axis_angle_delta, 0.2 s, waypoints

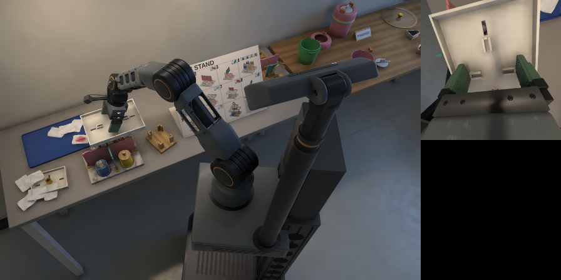R 549 -261 166, 37 21 -91, 50 -87 0, 89. Base. Camera 105 562 1219, 3 -59 -81, -100 -8 1

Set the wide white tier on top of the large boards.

position: 0.6 5.2 0.3; rotation: 0.69 0.16 0.71 0.2; gripper: 7.9
